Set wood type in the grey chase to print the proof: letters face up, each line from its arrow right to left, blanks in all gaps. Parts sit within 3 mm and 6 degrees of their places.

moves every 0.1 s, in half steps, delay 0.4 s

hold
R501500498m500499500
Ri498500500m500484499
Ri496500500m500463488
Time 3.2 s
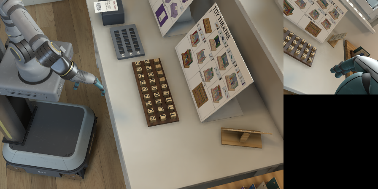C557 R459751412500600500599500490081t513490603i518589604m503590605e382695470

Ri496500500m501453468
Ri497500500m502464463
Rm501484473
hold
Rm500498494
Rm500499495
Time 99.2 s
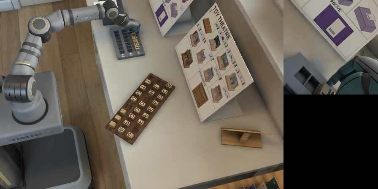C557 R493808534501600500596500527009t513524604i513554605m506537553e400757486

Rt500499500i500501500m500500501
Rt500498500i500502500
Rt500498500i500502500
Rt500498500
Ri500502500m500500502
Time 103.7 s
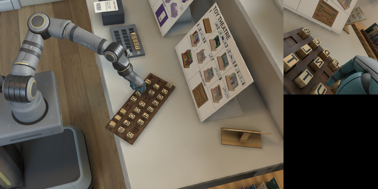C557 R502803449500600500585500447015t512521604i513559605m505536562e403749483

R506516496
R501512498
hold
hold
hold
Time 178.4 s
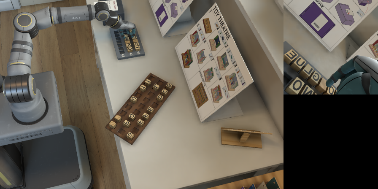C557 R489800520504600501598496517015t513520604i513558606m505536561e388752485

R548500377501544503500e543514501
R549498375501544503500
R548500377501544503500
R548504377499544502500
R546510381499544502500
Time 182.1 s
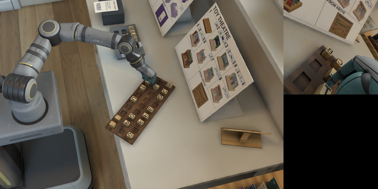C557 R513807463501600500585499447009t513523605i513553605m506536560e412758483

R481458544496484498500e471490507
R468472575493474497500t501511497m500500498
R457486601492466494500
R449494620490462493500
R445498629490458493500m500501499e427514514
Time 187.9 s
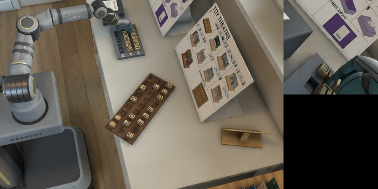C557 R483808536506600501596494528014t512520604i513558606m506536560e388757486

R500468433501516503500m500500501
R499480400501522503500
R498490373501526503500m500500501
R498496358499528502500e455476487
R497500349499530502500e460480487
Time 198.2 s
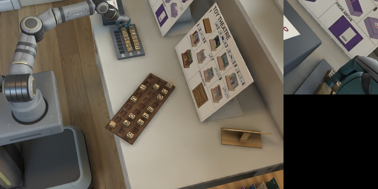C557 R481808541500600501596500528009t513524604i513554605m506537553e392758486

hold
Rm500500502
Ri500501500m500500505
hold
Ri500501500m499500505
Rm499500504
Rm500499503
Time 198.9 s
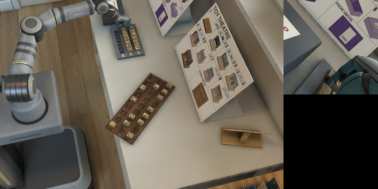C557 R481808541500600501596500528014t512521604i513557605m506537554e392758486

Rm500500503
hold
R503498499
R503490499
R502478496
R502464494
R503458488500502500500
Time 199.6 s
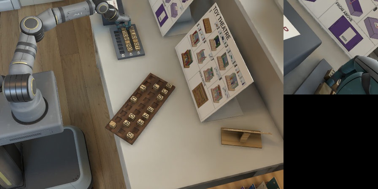C557 R481808541500600501596500528014t512521604i513558605m505536561e392758486

R510460467500510500500e493488497
R517470440500518500500
R526480409500526500500
R533488388500532500500
R537496372500536500500e486492498
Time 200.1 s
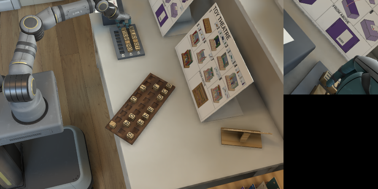C557 R481804541500600501596500528014t512521604i513558605m505537562e392756486

R538500366499538502500e492496499
R538500364499538502500e498498499
R538500364497538501500e507496499
R538500364498538499500e513496499
R539498362498538499500e518498499
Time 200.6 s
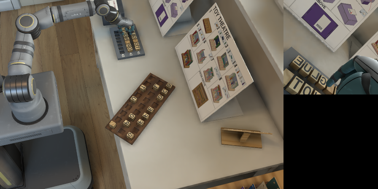C557 R486800524500600501599500512014t512521604i513558605m505537562e389753485

R537498362500538500500e529498499
R539500362500538500500e533500499
R538500364500538500500e540500498
R538500364500538500500e547500496
R538504364499536502500e554504495
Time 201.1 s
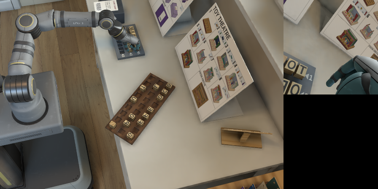C557 R494800498500600500599500486014t512521604i513558605m505537562e390752485

R537510368499536502500
R529516391498532499500
R521518420498526499500
R511514453
R508508477500508500500
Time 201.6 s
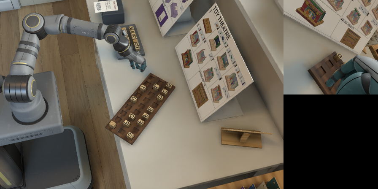C557 R502800472500600501592500461014t512521604i513558605m505537562e398752485

hold
hold
R501500498
hold
R501502498t500498500i500501500
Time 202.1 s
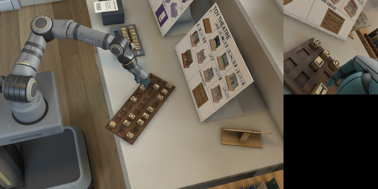C557 R506803457500600500585500448014t512521604i513558605m505537562e405754484

R507508494500502500500
R513514490500504500500i500501500
R513518490
R509520493
R503516497
R503512499
hold
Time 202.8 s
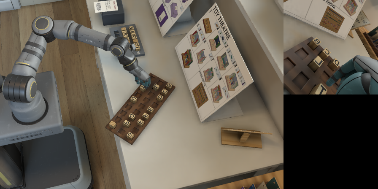C557 R507804456500600500584500446016t512519604i513559605m505537562e407754484

R501504498
hold
hold
hold
Rt500505500i500496500
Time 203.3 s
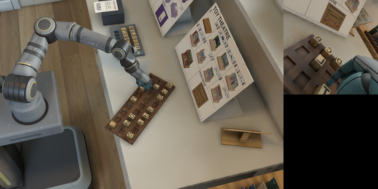C557 R508807455500600500584500445017t512519604i513559605m505537562e408755484

hold
Rt500505500i500496500
Rt500504500i500496500
Rt500499500i500496500
Rt501503499
Rt501507498i501494498m500500498
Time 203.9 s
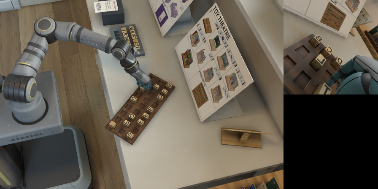C557 R508807455500600500584500445012t512523604i513556605m505537562e408755484

R500500500t501512497i501491497m500500497
R500494500
R500486500t501511497i502490497m500500497
R500470500
R499454502m500500497
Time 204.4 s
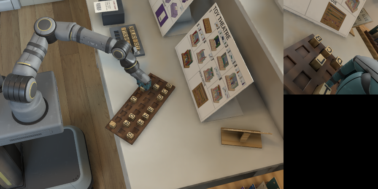C557 R508807455500600500584500445010t513524604i513554605m505537561e408755484

R494450515498494499500i501490497e487488501
R484458532494484498500e467490506
R473472554493474497500m500500498e450494509
R463486571492466494500e434496511
R455494585490460493500e424498509
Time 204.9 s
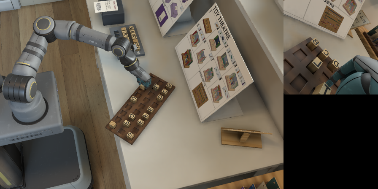C557 R508802456500600500584500446009t513524604i514554605m505537557e408754483

R453498591490458493500m500500498e421502508
R451498594490458493500e420500503
R451498594490458493500e428500500
R450500596490456493500
R450500596487456495500
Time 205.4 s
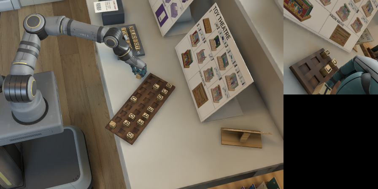C557 R503798466503600496592495460009t513524604i513554605m505537555e398753485

R450500596488456493500
R451500594490456493500
R449502594490456493500e447504491
R449504594490458493500e452506490
R455510585490460493500
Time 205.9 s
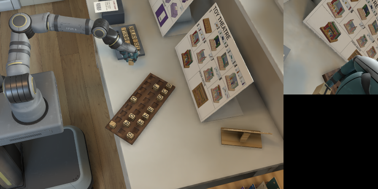C557 R493798484510599490599489489009t513524604i513554605m506537553e384752485

R465512566492466494500
R478512543494476498500
hold
hold
R499502502500498500500
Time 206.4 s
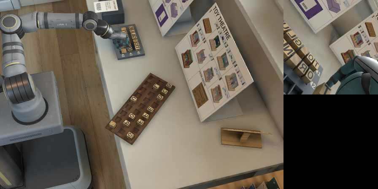C557 R482799504519597486596484521009t513524604i513554605m506537553e374753483

hold
hold
hold
R502510496502500496500
R502520496502500494500
R502524496
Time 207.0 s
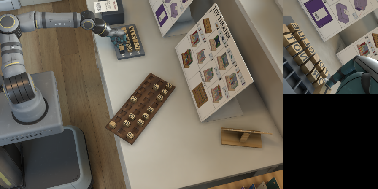C557 R480800508521597486594484529009t513524604i513554605m506537553e372752482

R502522496
R499518497
R497514501
R500512500507500509500
R506512496515500522500
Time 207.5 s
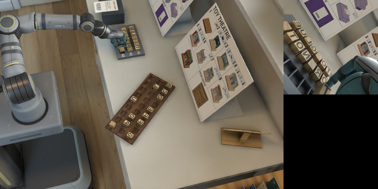C557 R480803508523596487594481529009t513524604i513554605m506537553e371753482

R511514489523500534500e554438495
R514516488526500537500e564438493
R510510491521500528500
hold
R503500497
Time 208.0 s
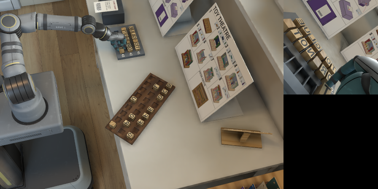C557 R480806508520597489594484529009t513524604i513554605m506537553e372751482

hold
hold
hold
Rt500505499i501495499
Rt499500500i500499500
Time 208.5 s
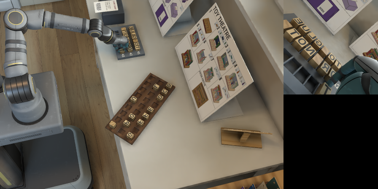C557 R481808507503600501596497527009t513525604i513554605m506537553e381743481

Rt500499500i500501500
Rt500499500i500502500
Rt500498500i500502500
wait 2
Ri500501500m500499504
Rm500499506
Rt501499500m500499506
Rm500500502
Rm500500502
Rm500500502
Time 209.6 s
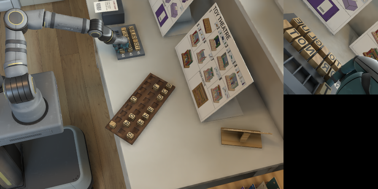C557 R481808507503600501596497527013t512522604i513557605m505537554e381743481

hold
Rm500500502
R501494498m500501501
R501484498m500501501
R501472498
R502460496
R504458480500504500500
R509464454500512500500
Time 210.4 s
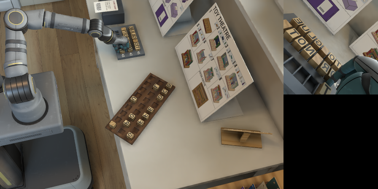C557 R481808507503600501596497527014t513521604i513558605m506536562e381743481

R514476421499522502500e495492496
R518486392501530503500e501494498
R521494374501536503500
R521498363499538502500
R523498360499538502500
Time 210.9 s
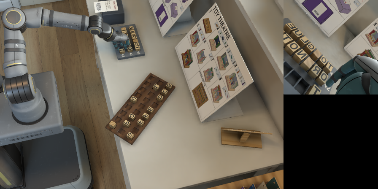C557 R482801505503600501597497526014t513521604i513558605m506537562e380740480

R523500360499536502500e526492500
R524500358500536500500
R523500360500538500500
R524498358499538502500
R521500359499538502500e557496498
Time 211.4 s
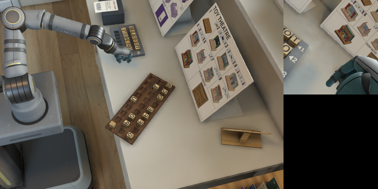C557 R486800482502600501600498503014t513521604i513558605m506537562e382738479

R522500357499538502500e564498497
R522500357499538502500e570500495
R524502358499538502500e578500490
R523506360499536502500e582500485
R520512376499534502500e578504485
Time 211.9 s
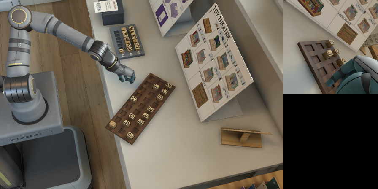C557 R490800454501600501598499479014t513521604i513558605m506537562e390736479

R516518402498528499500e564508488
R510518437498520499500
R506512466
R503506484500506500500
hold
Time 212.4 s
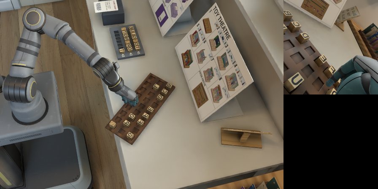C557 R495801427500600500589500455014t513521604i513558605m506537562e405736477

hold
hold
R505508498t500498500i500501500
R510514496
R511520494i500501500
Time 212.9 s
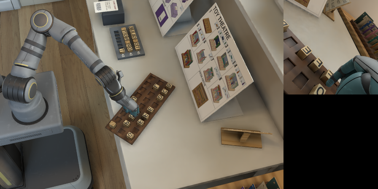C557 R496803419500600500585500447014t513521604i513558605m506537562e411737476

R509518495
R503516497
R501512498
hold
hold
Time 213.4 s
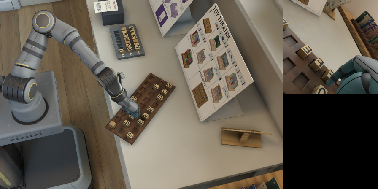C557 R497805419500600500585500447016t513519604i513559605m506537562e413738475

hold
hold
Rt500503500i500497500
Rt500505500i500495500
Ri500495500
Rt500504500i500494500
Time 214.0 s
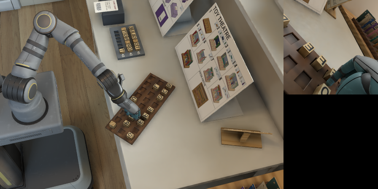C557 R497807418500600500585500447017t513519604i513559605m506537562e414738475

Rt500499500i500498500
Rt500503499i501495498
Rt500508498i501492497m500500498
Rt501512497i501490497m500500497
hold
R503490499m500500497
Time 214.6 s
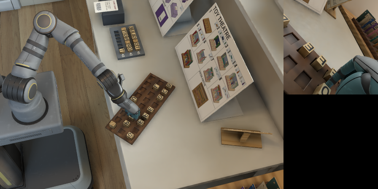C557 R497807418500600500585500447011t513522605i513555606m506537562e414738475

R502480501
R501462503m500500497
R498452510
R494454534498492499500e461502514
R488466564494482498500m500500498
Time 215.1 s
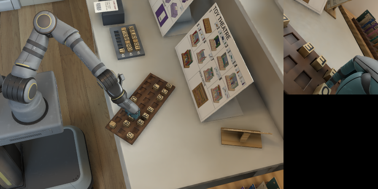C557 R497807418500600500585500447009t513523604i513553605m506537559e414738475

R482480599491474496500
R477490625492468494500
R473496641492464494500m500500498e399522527
R471498649492462494500
R471500651492462494500
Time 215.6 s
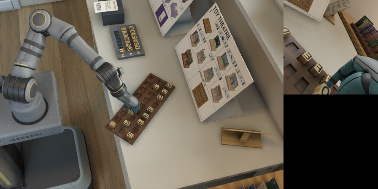C557 R497799423501600499587499450009t513524604i513553605m506537556e408737477

R471500651490462493500
R471500651489462495500e421536508
R470500652489462495500e430538505
R470500652491464496500e440536503
R471500651492464494500e450532500
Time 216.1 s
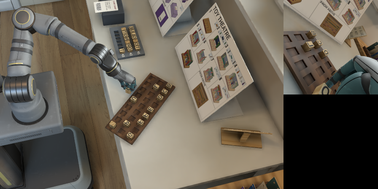C557 R492798446505600494595493469009t513524604i513553605m506537553e390741481

R471500651492462494500e459530500
R471502651492462494500e470528500
R471504651492462494500e478530501
R471508644492464494500e486528503
R476512618493468495500e492524503
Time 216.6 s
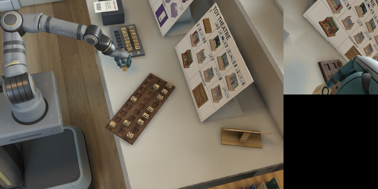C557 R486798479512599488599488497009t513524604i513553605m506537553e376748482

R484514584495474496500
R490512550496482498500
hold
hold
hold
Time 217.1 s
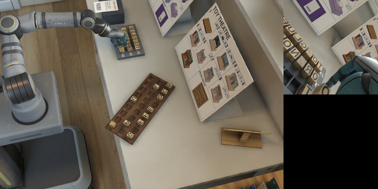C557 R480799507519597485596484522009t513524604i513553605m506537553e372754483

hold
hold
R503508497
R503516497501498498500
R503520497
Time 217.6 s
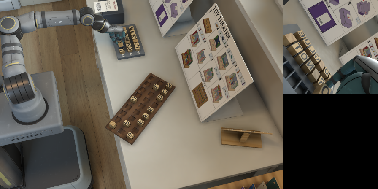C557 R479801514521597485594484530009t513524604i513553605m506537553e372755483

R503520497
R500518500
R497514501501500503500
R501512498508500512500
R505512493515500522500
R511514489522500531500
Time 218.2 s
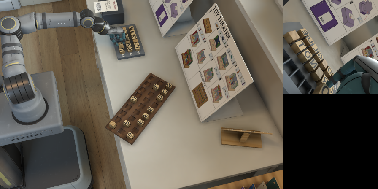C557 R479804514522597486594483531009t513524604i513553605m506537553e372756483

R514516488526500535500
R512512492521500528500
hold
hold
hold
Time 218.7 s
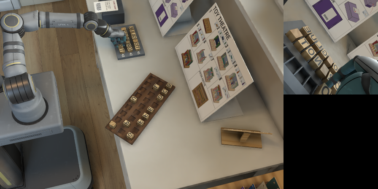C557 R479806513513599491595490530009t513524604i513553605m506537553e375751483

hold
hold
Rt501505499i501495499
Rt501500500i500499500
Rt500499500i500501500
Rt500499500i500502500
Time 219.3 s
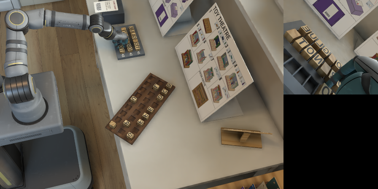C557 R480808513501600500596499529009t513524604i513553605m506537553e381745482

Rt500498500i500502500
Ri500502500
hold
Ri500502500m500500503
Rm500500504
hold
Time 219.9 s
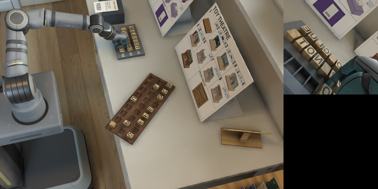C557 R480808513501600500596499529012t513521604i513556605m506537553e382745482

Rm500500502
hold
hold
R501488498i500502500
R501476498e496496498
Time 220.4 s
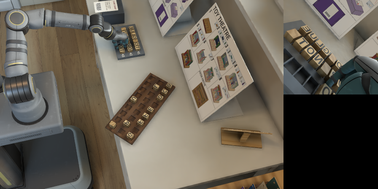C557 R480808513501600500596499529014t513520604i513557605m506537557e382745482

R502464496i500501500e495490496
R500458489m500500503e493490495
R500462465502508501500m499500504
R498472434502516501500
R497484401500524500500
R496492377499530502500m500500502e477486488
